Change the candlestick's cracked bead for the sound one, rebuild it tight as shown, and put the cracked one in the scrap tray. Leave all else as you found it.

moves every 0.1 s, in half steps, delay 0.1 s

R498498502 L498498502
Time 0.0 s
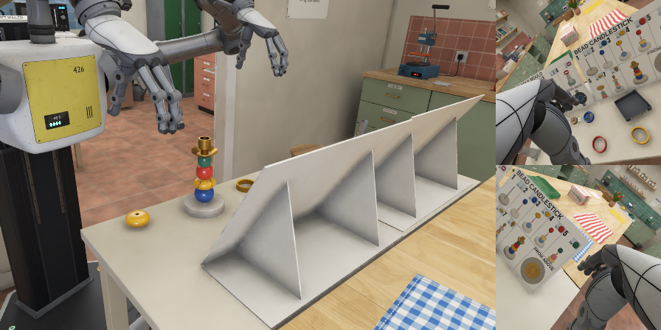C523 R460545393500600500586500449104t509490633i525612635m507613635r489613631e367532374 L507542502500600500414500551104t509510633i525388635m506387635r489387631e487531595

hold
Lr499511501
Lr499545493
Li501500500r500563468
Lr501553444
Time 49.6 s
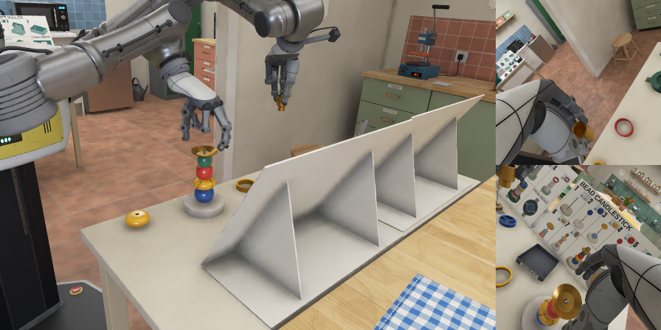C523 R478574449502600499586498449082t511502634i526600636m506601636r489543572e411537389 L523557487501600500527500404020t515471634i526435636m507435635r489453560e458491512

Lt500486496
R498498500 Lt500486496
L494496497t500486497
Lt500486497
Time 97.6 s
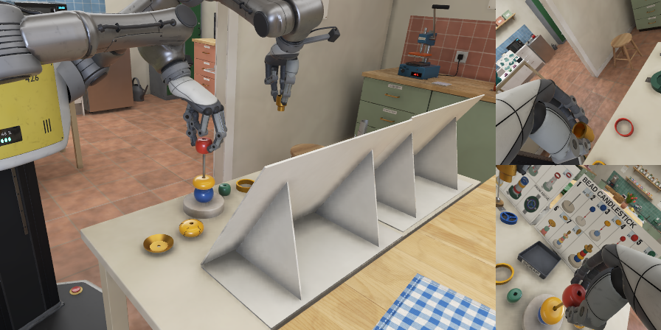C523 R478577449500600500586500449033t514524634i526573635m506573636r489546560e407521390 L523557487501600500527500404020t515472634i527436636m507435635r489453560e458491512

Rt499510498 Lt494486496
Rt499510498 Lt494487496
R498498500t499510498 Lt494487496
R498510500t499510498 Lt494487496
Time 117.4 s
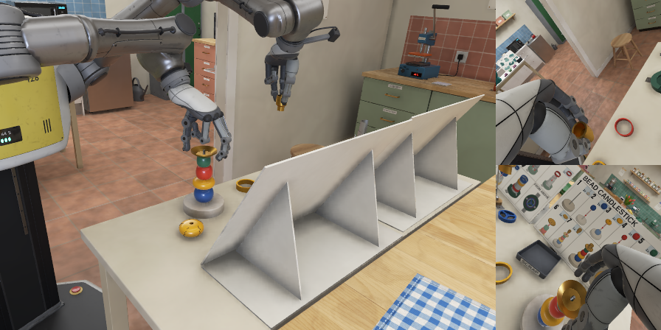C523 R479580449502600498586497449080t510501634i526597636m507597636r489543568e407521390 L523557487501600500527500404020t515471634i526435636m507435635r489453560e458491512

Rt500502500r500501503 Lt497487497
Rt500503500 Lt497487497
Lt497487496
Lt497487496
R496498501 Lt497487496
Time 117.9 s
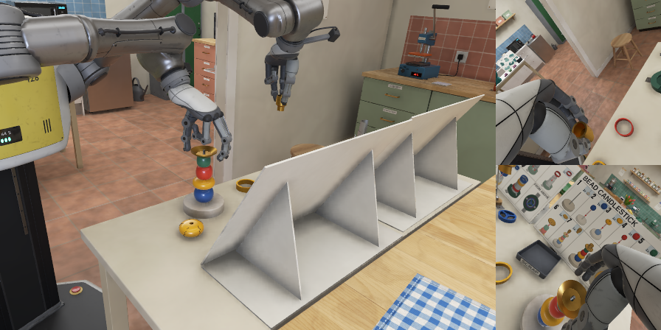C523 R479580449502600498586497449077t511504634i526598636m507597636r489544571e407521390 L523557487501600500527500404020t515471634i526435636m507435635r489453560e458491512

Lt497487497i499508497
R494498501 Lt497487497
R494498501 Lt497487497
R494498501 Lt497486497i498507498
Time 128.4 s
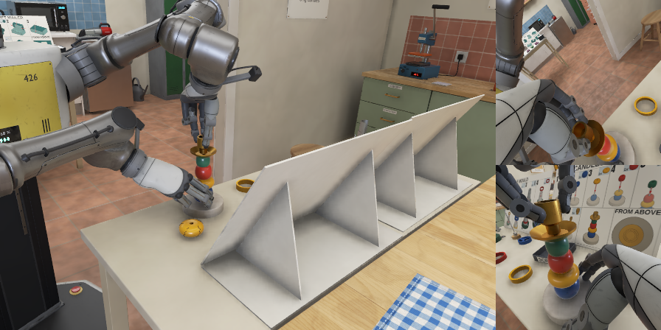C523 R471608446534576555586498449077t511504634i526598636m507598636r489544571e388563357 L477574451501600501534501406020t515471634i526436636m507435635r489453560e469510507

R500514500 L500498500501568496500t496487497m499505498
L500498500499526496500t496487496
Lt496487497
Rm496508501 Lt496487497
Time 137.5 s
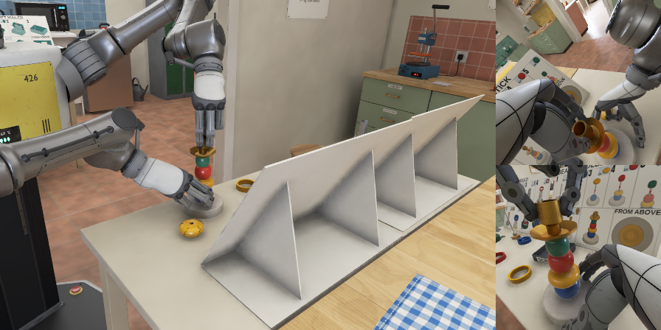C523 R471609446535576554586498449077t511504634i526598636m507598635r489544571e388563357 L478574449501600501495499600020t515470634i526433635m506435635r489454560e463505558

Rm496504502 L494500501500594502500t500486497
L494500501502600502500t499486496
L494500501502604502500t499486496
L494500501502606502500t499486496e537544409
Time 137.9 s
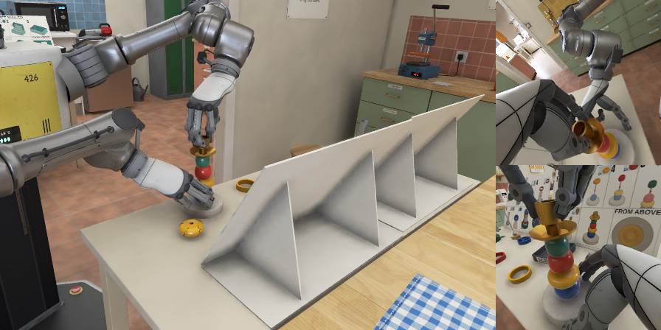C523 R471609446535576554586498449077t511504634i526598636m507597635r489544571e388563357 L477574449501600500560499580020t515469634i526433635m506435635r489454560e472518549

L496500501502604500500t499486496
L496500501502604500500t499486496e519526396
Rm495505502 L497500504502604500500t499485496
Rm495505502 L497500504504604499500t499485496e502510399
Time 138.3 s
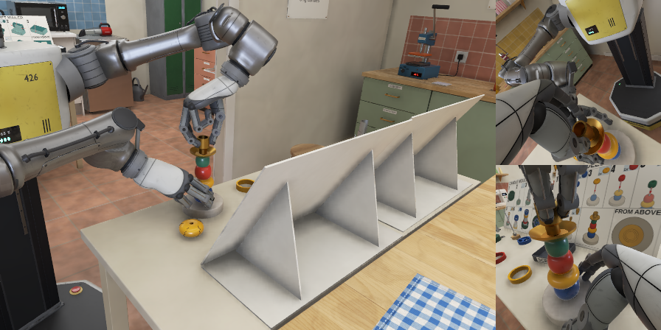C523 R471609446535576555586497449077t511504634i526598636m507597635r489544571e388563357 L477574450500600499597501523020t515470634i526433635m506435635r489454560e476523534

L499500504505604497500t499485496e495502408
Rm495506501 L499500504505576497500t499485496m501505498
L500498502502536498500t499485496
Lt499484496
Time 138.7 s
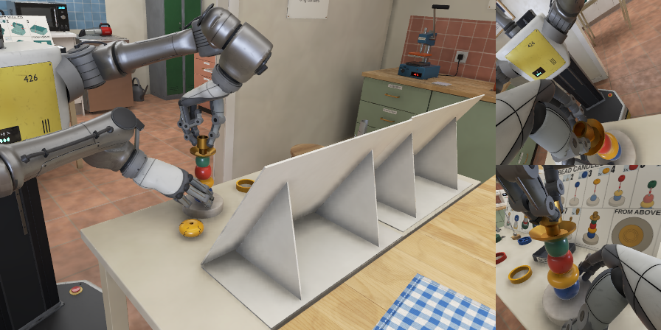C523 R471609446535576555586497449077t511504634i526598636m507598636r489544571e388563357 L477574450499600499588501453020t515471634i526434635m507436635r489454560e476525517

L501500504503500496500t499484496m500504498
Lt499485496i499507498
L502500502t499493498i499503499m500502499
L504500501500494498500t500501500i499500500m500501500
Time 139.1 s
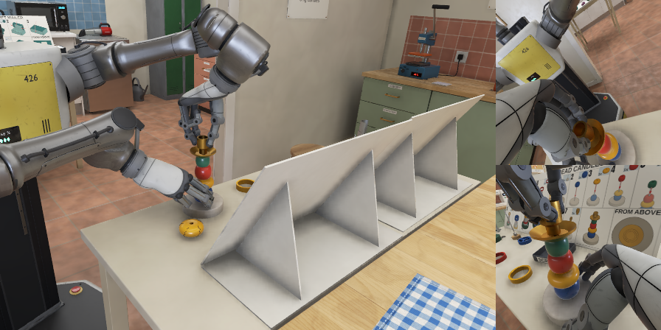C523 R471609446535576555586497449077t511504634i526598636m507598636r489544571e388563357 L477574450499600500587501451020t515471634i526434635m507436635r489454560e476525516

L504500501500492498500i500499500m500499500
Rm495505500 L504500503500490498500
L502500500503464496500t500501500i500499500m500499500e499490518
L502500500503424496500t500501500i500498500m500499500
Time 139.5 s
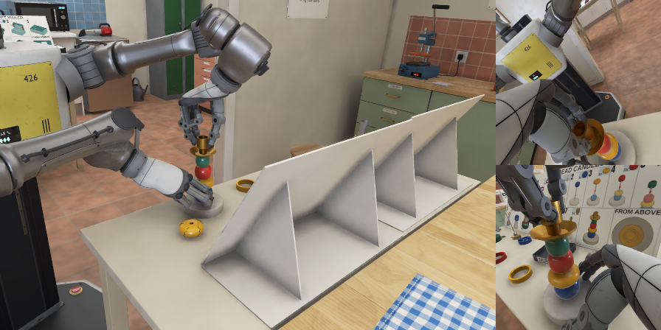C523 R471609446535576555586498449077t511504634i526598636m507598636r489544571e388563357 L477574450499600499589501455023t515473634i526432635m507434635r489454560e476525517

L502498502500400498500t499505500i500494500m500494500r500501501e500484577
L502498502498392498500t499504500i500493500m500489499r500502505
L502498500498392498500t500502500r500502508e486474597
L502498500498392500500t500498500m500496500r500501508
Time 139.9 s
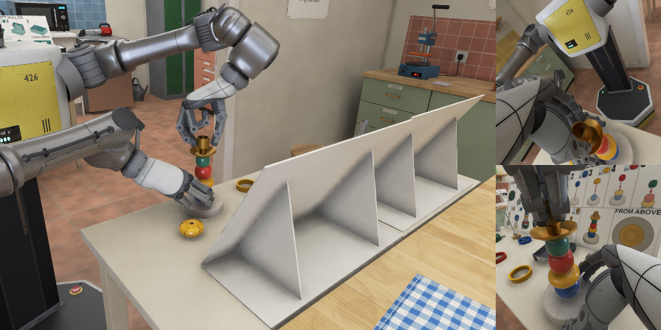C523 R471609447534576555586498449077t511504634i526598636m507598635r489544571e388563357 L477574450500600501596500527035t514477634i526426635m507425635r489455563e475520536

R498512498 L502498500498390500500r500501506e470462594
L502498500498390498500
Rm495504502 L500498500498396498500m500501500
L500498500496402497500r500500501e457446552
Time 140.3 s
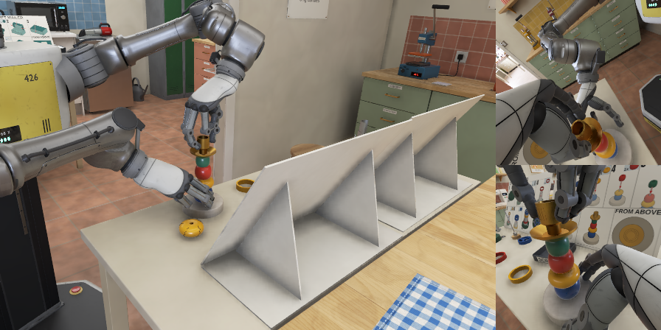C523 R471609447535576555586498449077t511504634i526598636m507598635r489544571e388563357 L477574450500600502548498588034t514474634i526424635m507424635r489457571e468511554

R498514498m495504502 L500498498496406497500
L498496498496414497500e455432513
L496496499496420497500
L494498499496420497500e488482500
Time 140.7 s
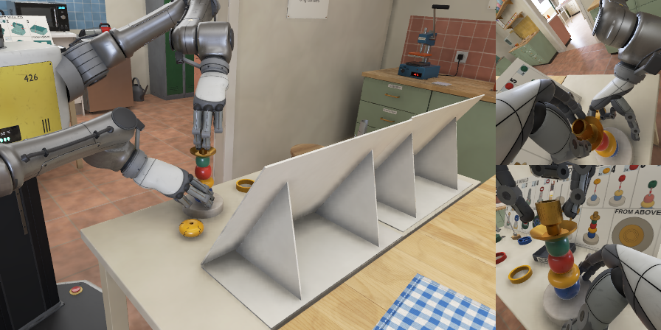C523 R471609446535576555586497449077t511504634i526598636m507598635r489544571e388563357 L478574450499600502484498599034t514474634i526424635m507424635r489457571e459498558

L494498497496416497500e509512493
L498498498496410497500
L498498498498402498500
L497498495498396498500e502464415
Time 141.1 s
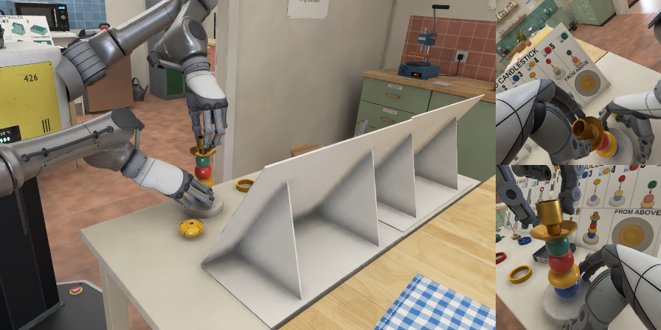C523 R471609446535576554586497449077t511504634i526598636m507598635r489544571e388563357 L478574450499600501428499569034t514474634i526424635m507424635r489457571e461498552

L497498495500394498500
R498512500 L496498497500394498500e483452384
L498498498500394498500
L498496498502394498500
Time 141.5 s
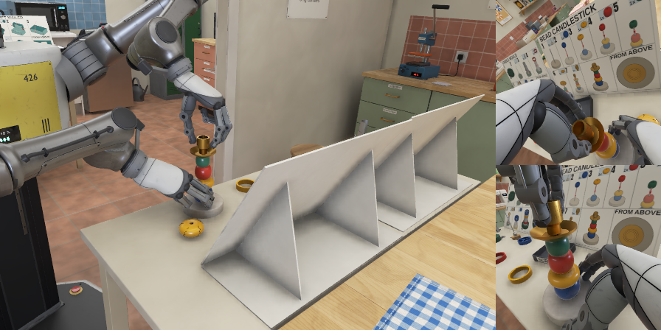C523 R471609446535576554586497449077t511504634i526598636m507598635r489544571e388563357 L478575450499600499400499508034t514474634i526424635m507424635r489457571e460492536

L498496500502394498500e470472384
L498498500503394496500e464474389
L498496500503394496500
L500498500502394498500e478504413
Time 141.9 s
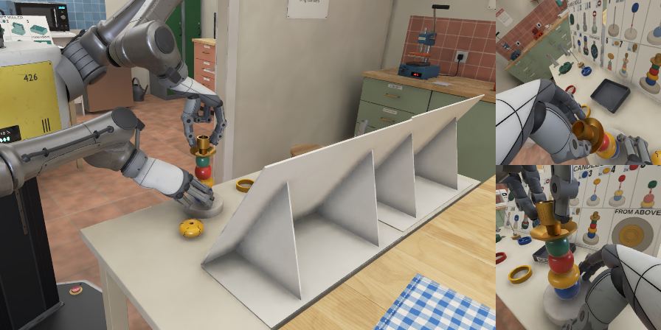C523 R471609446535576555586497449077t511504634i526598636m507598635r489544571e388563357 L477574450499600499424499435034t514474634i526424635m507424635r489457571e454486514

L502500500502394500500e462496411
L502500502502392500500e419476385
L500496502502392498500e391476363
L504490499501408496500e405498375
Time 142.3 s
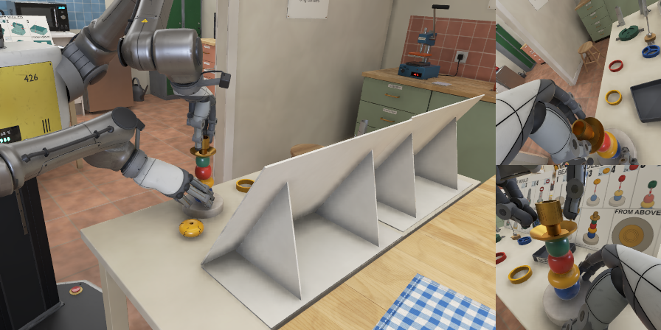C523 R471609446535576554586497449077t511504634i526598636m507597635r489544571e388563357 L477575450498600500503500400034t514474634i526424635m507424635r489457571e438482487

Rm495505501 L507490497499448494500e451510429
L508494501501482496500e486510475
R500512500
hold
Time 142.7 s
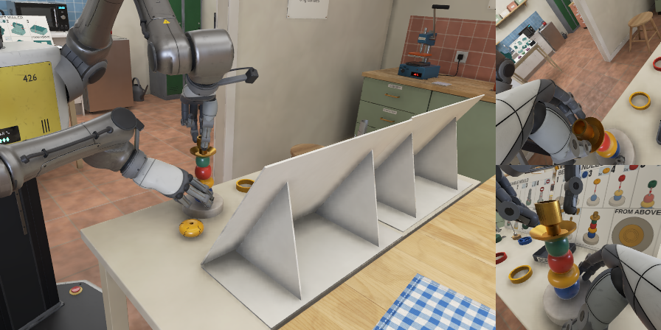C523 R471609446535576555586497449077t511504634i526598636m507598635r489544571e388563357 L477574450500600500535500406034t514474634i526424635m507424635r489457571e431483478

hold
L500498502t500498500i500501500
L497498504t501495500i500504500m500504500
L497498504500502500500t501494500i500505500m500505500
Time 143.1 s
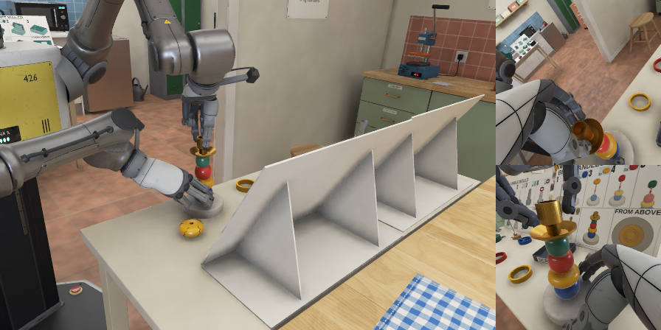C523 R471609446535576555586497449077t511504634i526598636m507598635r489544571e388563357 L477574450500600500535500406033t515473634i526425635m507424635r489457571e431483478

L499500504500504500500t501495500i500505500m500505500
Lt500500499i500505500m500505500
L500500502500502500500t500500499i500505500m500505500
L500500502500502500500i500506500m500505500e508502503
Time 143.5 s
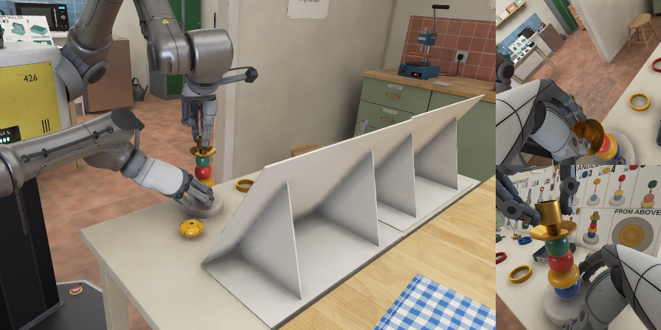C523 R471609446535576555586497449077t511504634i526598636m507598635r489544571e388563357 L477574450500600500534500406025t515472634i526432636m507431635r489457571e431482478

L500498502500504500500i500503500m500505500e509502506
Rm495504501 Lt500499500i500500499m500505500
L500500500500504500500t500495499i499503499m500501499
L502500500500506500500t501489498i499506498m499502498r500499497
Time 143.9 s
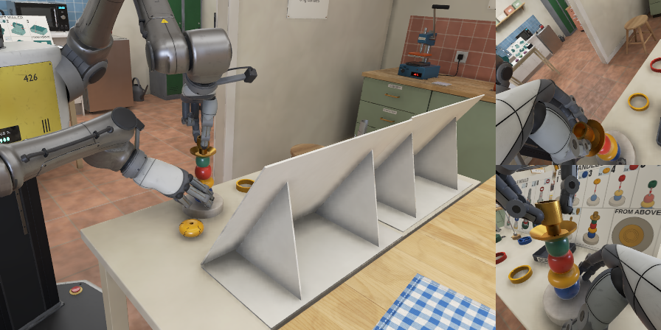C523 R471609446535576555586497449077t511504634i526598636m507598635r489544571e388563357 L477574450500600500531500405023t515473634i526434635m507435636r489457571e431482479

L502500500500516500500t501488498m499503498r500500497e510500512
L502500502500550500500t501489498r500500497e529490545
L501500504500584500500t501490498i499507498m500505498r500500497e535482571
L502500502498600500500t501489497r500500497
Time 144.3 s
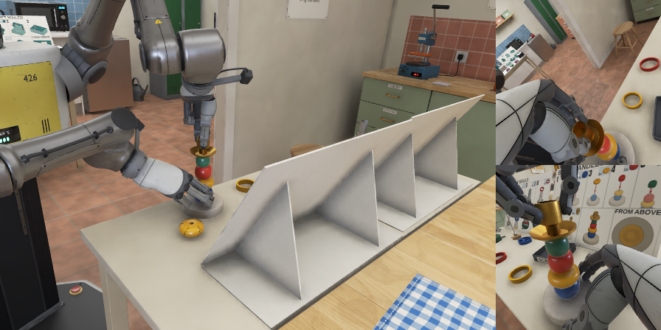C523 R471609446535576555586498449077t511504634i526598636m507598635r489544571e388563357 L477574450500600501505501400020t515471634i526435635m506435635r489456568e436479488

L500500500498604500500t501487497m500505498r500500497
L500498500498604498500t501485496i498507498m500506498r500499497
L500500500500604500500t501485496r500499497e512476577
L500500500500606500500t501486496r500499497e546500605
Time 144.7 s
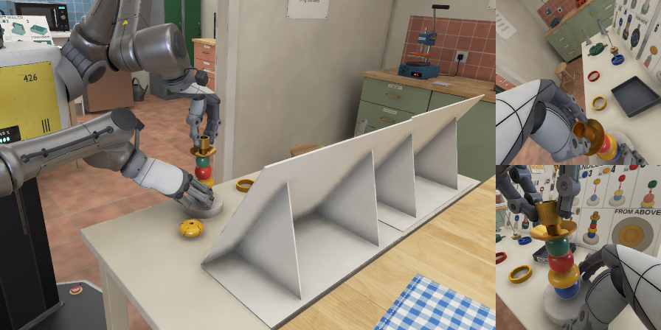C523 R471609446535576555586497449077t511504634i526598636m507598635r489544571e388563357 L478574450500600500442500418020t515471634i526435635m506435635r489456564e435474498

L500500500498604500500t501486496i499509497e571524625
L500500500498604502500t500486497m500507497r500499498e570538631
L498500500498604502500t500486497e569554633
Rm495504501 L498500500498604500500t500486497i498508498r499499499
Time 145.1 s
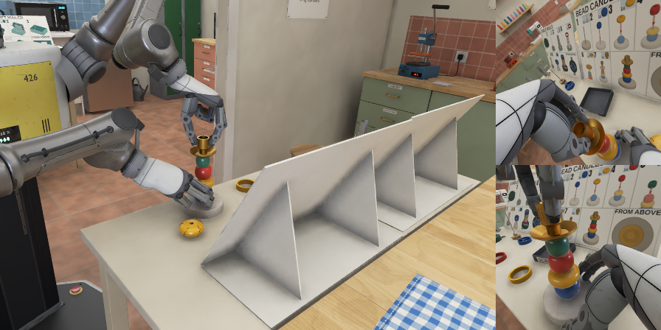C523 R471609446535576555586497449077t511504634i526598636m507598635r489544571e388563357 L478574450500600501402500482019t515470634i527435635m507435635r489455561e446477521

L498500500498604502500t500486497
R496510499 L496500499498604502500t500486496e525550605
L496500499498604502500t500487496r500499500e521554593
L496500501498598502500t500487496i498509497
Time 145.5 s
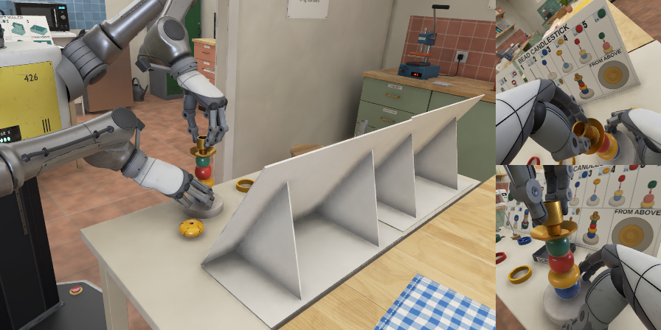C523 R471609446535576554586497449078t511504634i526598636m506598635r489544571e388563357 L478574450501600501422500563019t515470634i526434636m507434635r488454560e456491551

L498500502498592502500t500487497e507530542
Rm496504501 L498500500500584502500t500487497e513528522
L498500500500578502500t500487497e530550515
Rm496503501 L498502500500576502500t500487496e547578512
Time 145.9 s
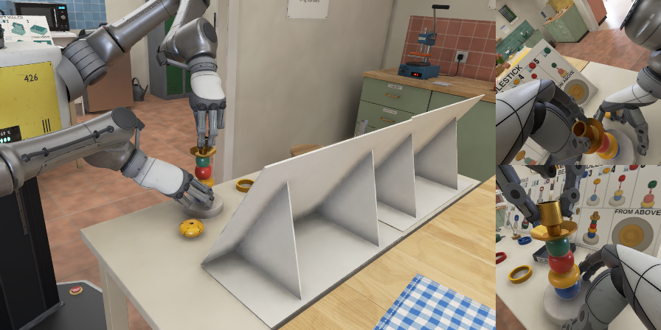C523 R471609446535576555586498449078t511504634i526598636m506598635r489544571e388563357 L478574449501600501478499597020t515470634i526434636m507434635r489453560e459498557

L498502502500584502500t500487496e557596497
R498512498 L498500502502596502500t500487496
L496500501502602502500t500487497
R498512498 L496500501502604502500t499488497
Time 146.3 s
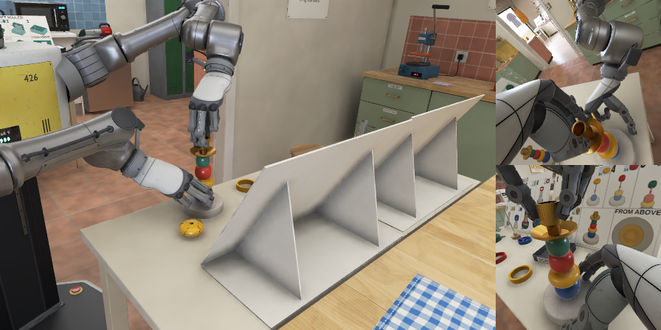C523 R471609446535576555586498449077t511504634i526598636m507598635r489544571e388563357 L477574449501600500541499591020t515470634i526434636m507434635r489453560e470515553

Rm496503501 L496500501502606502500t499487497e537544413
L496500501502606502500t499487497
L498500502504604503500t499487496
L497500504504602501500t499486496e515526395
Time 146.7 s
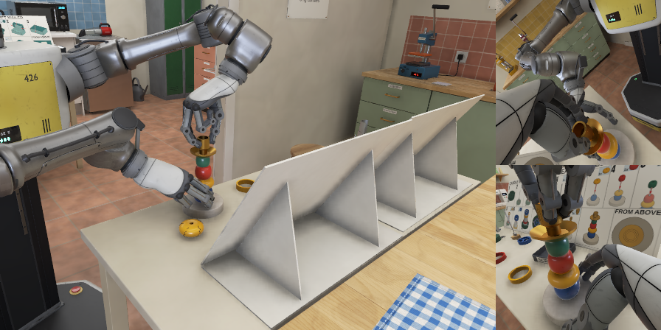C523 R471609446535576555586497449077t511504634i526598636m507598635r489544571e388563357 L477574450501600499593500536020t515471634i526435636m507435635r489453560e476524535

L497500504504604501500t499486496e502506399
L498500502502604498500t499486497e497502404
L500500502502602498500t499486496i499507498e489488417
L500500502502602498500t499485496e475456427
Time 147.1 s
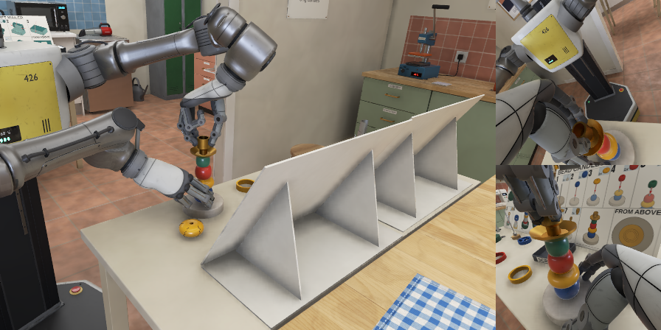C523 R471609446535576555586498449077t511504634i526598636m507598635r489544571e388563357 L477574450500600498592500460020t515471634i526435636m507435635r489453560e476524517

L500500502502604498500t499485496e464430435
L500500502503600496500t499485496e463432451
R498512500 L500498502502568498500t499485496e477460470
L500498502502528498500t499485496
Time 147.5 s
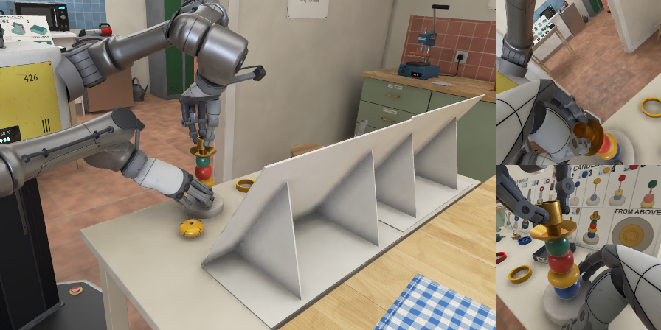C523 R471609446535576555586498449077t511504634i526598636m507598635r489544571e388563357 L477574450500600500542500409020t515471634i526435636m507435635r489453560e469511508

L500500502t499485496
Lt499485496
Lt499487497i498506498m500505498
L500500500498498500500t500495499i499503499m500502499e497496495
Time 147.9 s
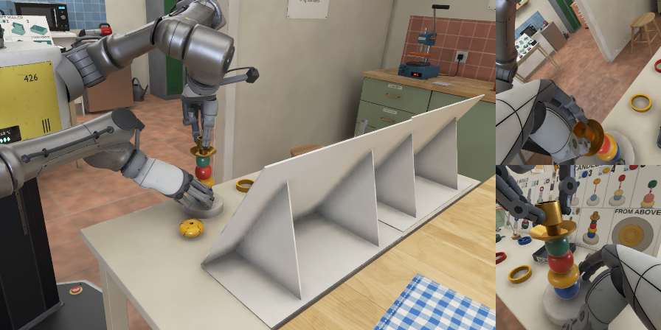C523 R471609446535576555586497449077t511504634i526598636m507598635r489544571e388563357 L477574450500600501536500407020t515471634i526435636m507435635r489453560e469511508

R498514500 L500500498498496500500t500501500i501500500m500499500e493490491
L500500498500492500500i500499500e494492489
L500500498500488500500t500501500i500499500e493492491
L500500498500458500500t500501500m500499500
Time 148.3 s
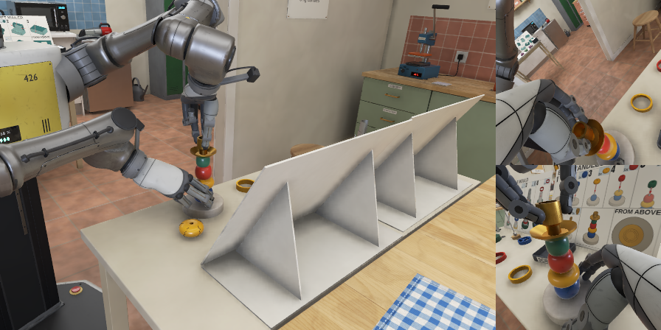C523 R471609446535576555586497449078t511504634i526598636m507598635r489544571e388563357 L477574450500600500539500408023t515473634i527434636m507434635r489453560e468509507

R498512500m495502502 L500500500500422500500t500502500i500498500m500498500e501498508
L500500500498402500500t499505500i500493500m500493500r500501502
L500498500498396500500i499490499m500490499r500502506
L500498502500396502500t500502500i499493500m500493500r501503507
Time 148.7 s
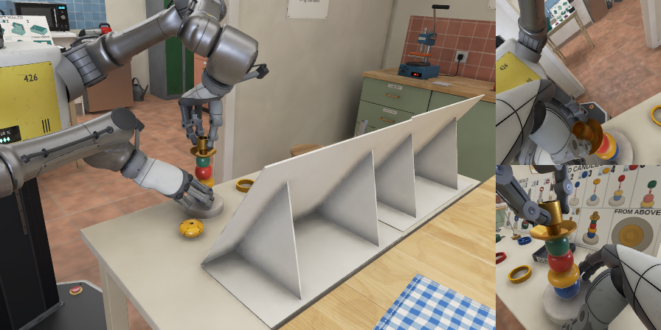C523 R471609446535576555586497449077t511504634i526598636m507598635r489544571e388563357 L477575450501600500584499445031t514476634i526429636m507428635r489454562e468507512

L500498502498396502500t500499500i499497500m500498500r501502507e517516580
L498500502498396500500t500497500r500501505e524536601
Rm494502501 L499500504498396502500i500501500e524550613
L502498502496394501500
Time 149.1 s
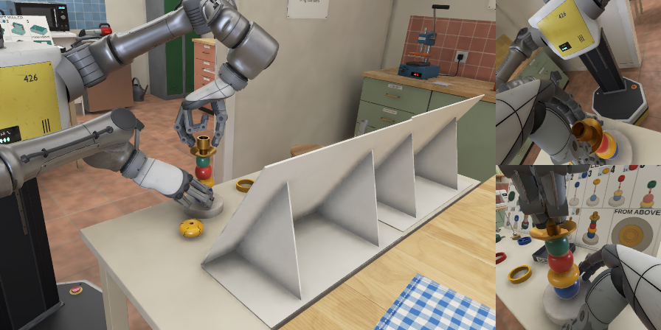C523 R471609446535576554586497449077t511504634i526598636m507598636r489544571e388563357 L477575450501600501598498519035t514475634i525424636m507424635r489456570e472513532

R498512500 L500496502496394499500r500500501
L496496499496396499500
L496498499496396499500e462458573
L498498500496400499500
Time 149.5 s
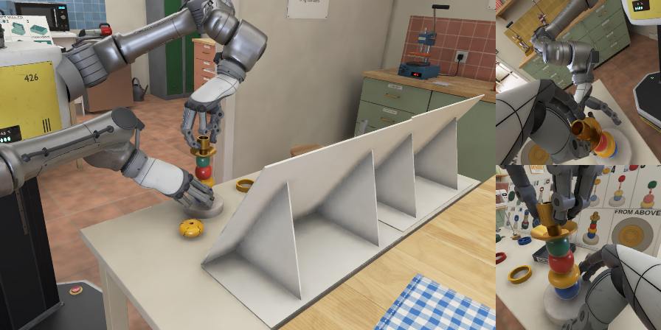C523 R471609446535576554586497449078t511504634i526598636m506598635r489544571e388563357 L478575450501600501556498583034t514474634i526424636m507424635r489456571e466507551

L498498500496406499500e445424527
L496498497496416499500
Rm496502501 L496496497498432498500
L496498499498442498500
